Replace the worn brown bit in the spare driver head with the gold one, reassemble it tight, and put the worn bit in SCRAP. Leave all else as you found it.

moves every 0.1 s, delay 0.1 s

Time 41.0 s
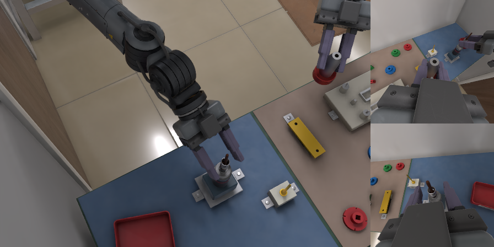C566 R521687310547560436419500441052e428645407 L571664353483556419402500521024e578640484

R500497499509509506500 L504500503
R499498499506506504500
R499499500503503502500
hold
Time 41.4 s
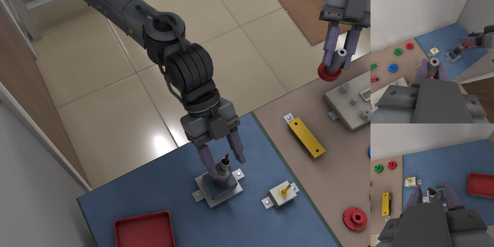C566 R521686310535570438413500450052e435646405 L572664355483556419402500521024e579639486

hold
hold
R500500499500501500496
hold
R501500500
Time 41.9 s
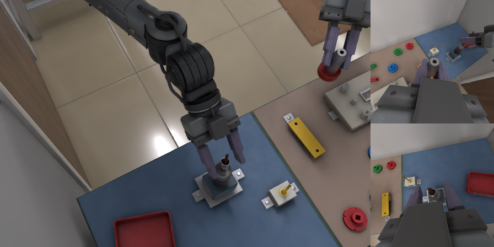C566 R521686310534571438412500452052e436646405 L572664355483556419402500521024e579639486

hold
hold
R500500500500500500496
hold
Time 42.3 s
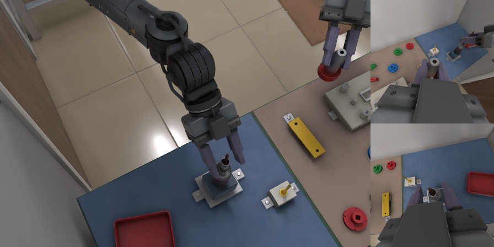C566 R521686310534571438412500452044e436646405 L572664355483556419402500521024e579639486

R500500500500500500496
hold
R500500500500500500496
hold
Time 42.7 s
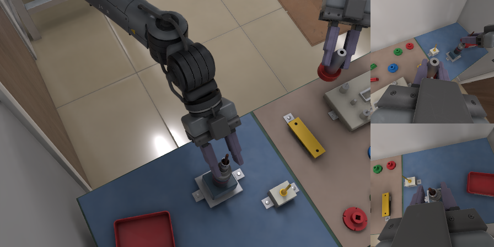C566 R521686310534571438412500452036e436646405 L572664355483556419402500521024e579639486

R500500500500500500496
hold
R500500500500500500496
hold
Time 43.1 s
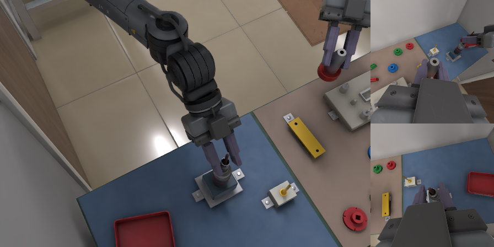C566 R521686310534571438412500452028e436646405 L572664355483556419402500521024e579639486

R500500500500500500496
hold
R500500500500500500496
hold
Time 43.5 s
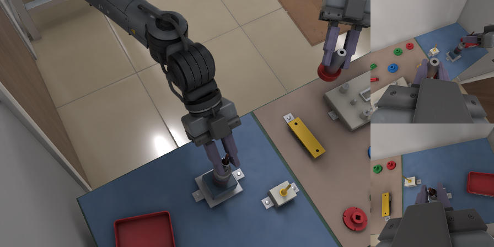C566 R521686310534571438412500452020e436646405 L572664355483556419402500521024e579639486

R500500500500500500496
hold
R500500500500500500496
hold
R500500500500500500496
R500497500
R500492500
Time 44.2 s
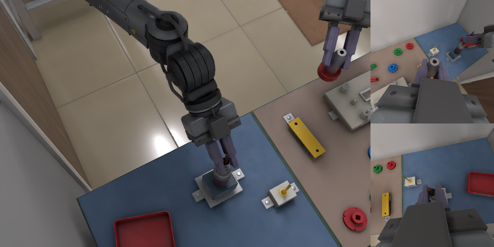C566 R521686310534571438412500452017e436646405 L572664355483556419402500521024e579639486

R500485500
R500476499
R500470499
R501467499
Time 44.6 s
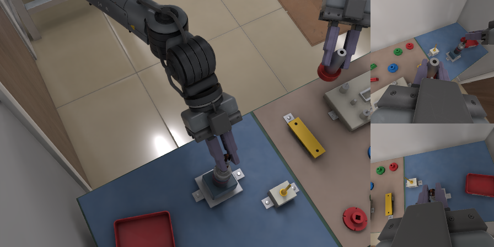C566 R521679310534571438412500452017e436646404 L572664355483556419402500521024e579639486

R508472499500499500500
R518479497500498500500
R529489495500496500500
R538500493500495500500
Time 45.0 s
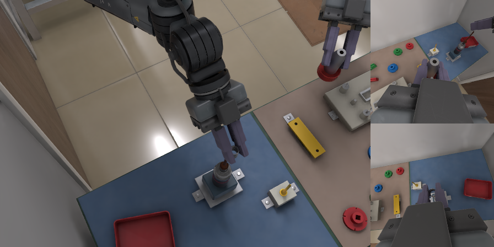C566 R524667309535571439413500450017e438646399 L572664355483556419402500521024e579639486

R541512493500496500500
R541520494500496500500
R538525494500496500500
R535528494500497500500
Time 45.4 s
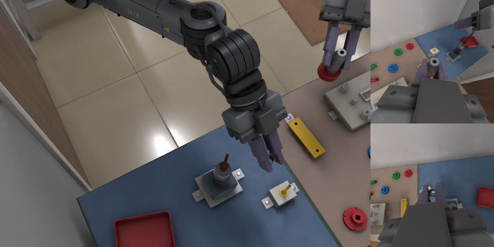C566 R542671306539571441417500445017e451645393 L572664355483556419402500521024e579639486

R529531495500497499500
R522532497
R513533498500499500500
R507532500
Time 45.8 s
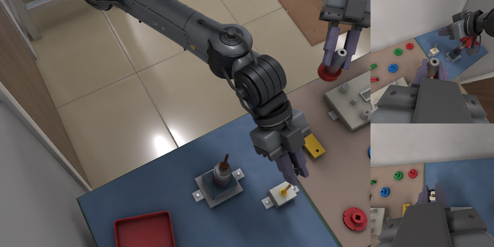C566 R555685304541571443419500441017e461643391 L572664355483556419402500521024e579639486

R503526500
R501518500
R500510500
R500504500
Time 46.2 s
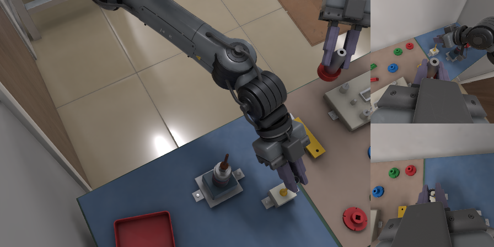C566 R557696304541571443419500441017e464642390 L572664355483556419402500521024e579639486

hold
hold
R500504500
R499510500
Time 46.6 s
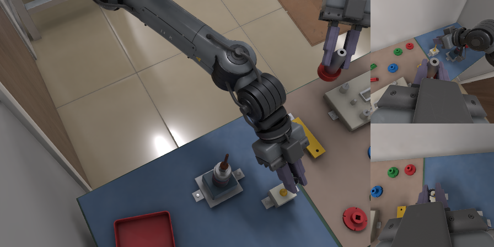C566 R557697304542571443419500441017e465642390 L572664355483556419402500521024e579639486

R499518500
R500524501
R500527501
R500526501
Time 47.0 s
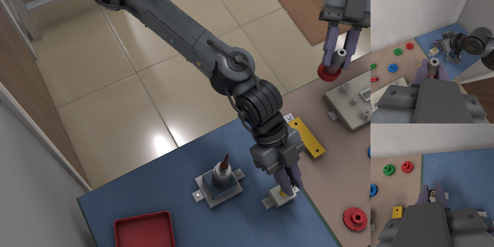C566 R557705304541571443419500441017e466641389 L572664355483556419402500521024e579639486

R500521500
R500516500
R500510500
R500505500
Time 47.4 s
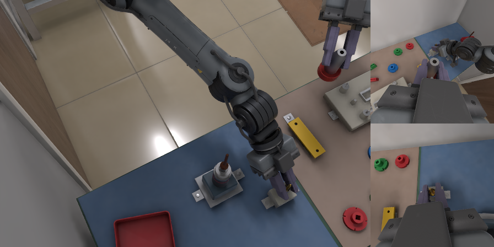C566 R557714304542571443419500441017e469640388 L572664355483556419402500521024e579639486

hold
hold
hold
R500500500500500500511
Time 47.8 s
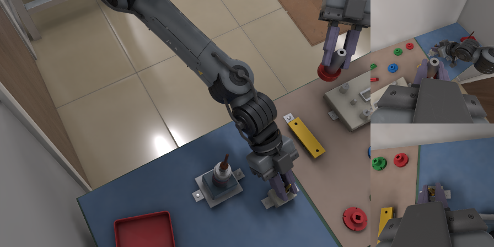C566 R557715304541571443419500441017e470640387 L572664355483556419402500521024e579639486

hold
hold
hold
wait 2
R498497502
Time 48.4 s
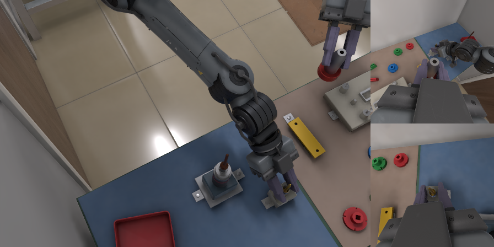C566 R557715304541571443419500441028e470640387 L572664355483556419402500521024e579639486

R496491506499500499500
R492483512498500499500
R488473518497500498500
R486467524495500496500
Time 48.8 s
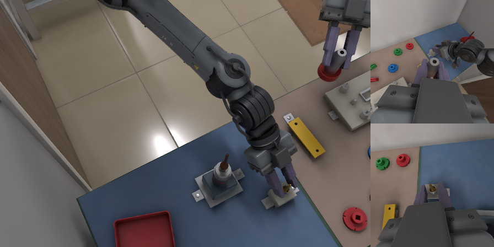C566 R555711307542570442419500441028e465642391 L572664355483556419402500521024e579639486

R484466529492501495500
R484466531491501494500
R484465531491501493500e466504528 L500500500500499499500
R481468526490503493500e468501525
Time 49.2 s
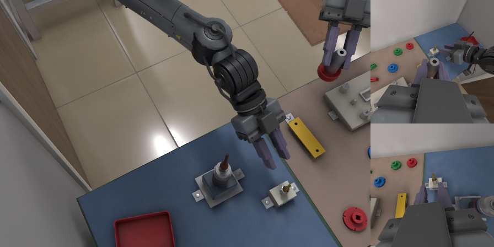C566 R548696319546561435419500442028e451646405 L572664355482556419402500521024e579639486

R477472519489505493500 L499500500500500500500
R472478509488508492500
R466483498487510492500
R464486491486511493500
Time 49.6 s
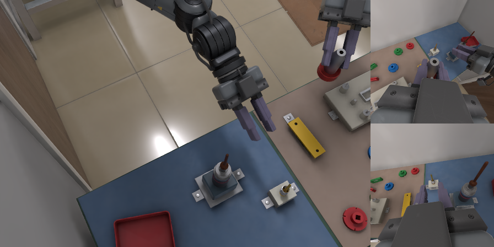C566 R538684327547545424415500448028e438646415 L572664355483556419402500520024e579639486

R463487486486511494500
R468490482488508495500
R475494476491505496500
R485497473493503497500
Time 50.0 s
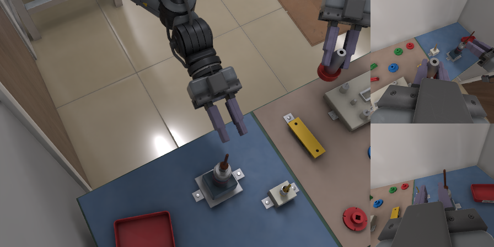C566 R523679322538524411408500461028e432645419 L572664355483556419402500520024e579639486

R497499476
R503500482
R504500488
R503500494
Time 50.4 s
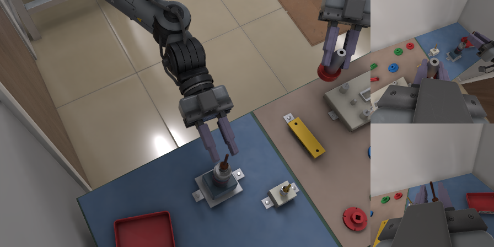C566 R520678312536518409407500463028e433645413 L572664355483556419402500520024e579639486

R501500498
hold
hold
R500500500500500500472
hold
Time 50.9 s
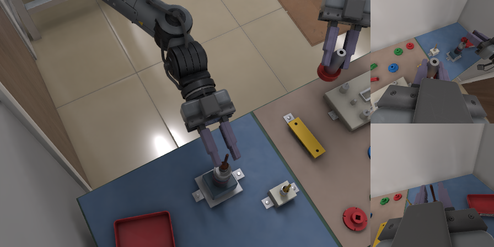C566 R520678310536518409407500463028e433646412 L572664355483556419402500520024e579639486

hold
hold
hold
hold
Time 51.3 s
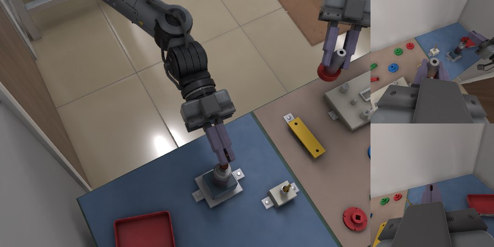C566 R520678310536518409407500463005e433646412 L572664355483556419402500520024e579639486

R500499500
R500495500
R500489500
R500482500
R499481499500500501500
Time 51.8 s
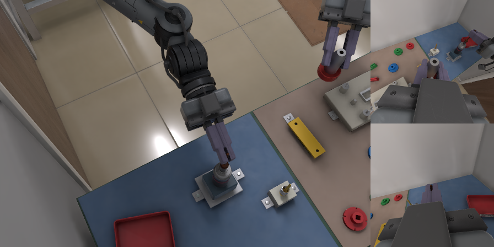C566 R520675310536518409407500463004e433646412 L572664355483556419402500520024e579639486

R496484497500500503500
R492491493501500508500
R489501490503499512500
R486508487505499515500
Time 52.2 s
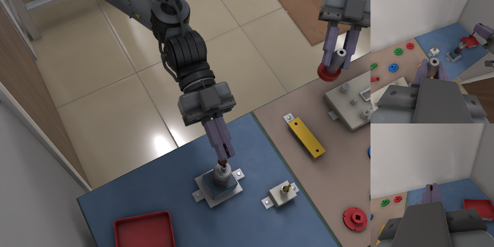C566 R518669309535521409407495463004e431645412 L572664355483556419402500520024e579639486

R484511486505499516500e492499484
R484513486505498516500
R484513486506498517500
R484513486506497517500
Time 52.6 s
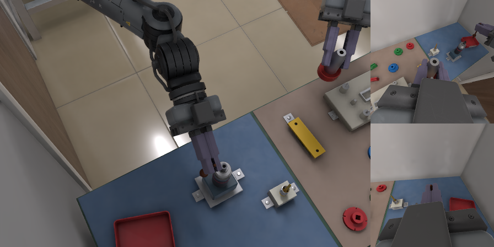C566 R512673303531535411412476460004e427645406 L572664355483556419402500520024e579640486

R484513486506497516500
R483513486507496515500
R484513486507495515500
R484512485507495515500
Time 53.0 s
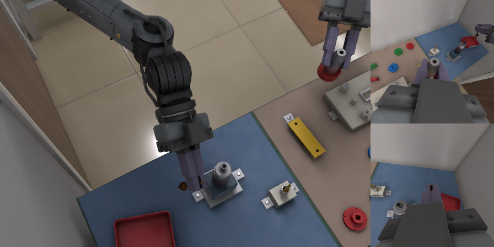C566 R505679297524550417422459453004e424644399 L572664355483556419402500520024e579640486

R484513486508495514500
R484513487508494514500
R484513487508494513500
R484512486508493513500
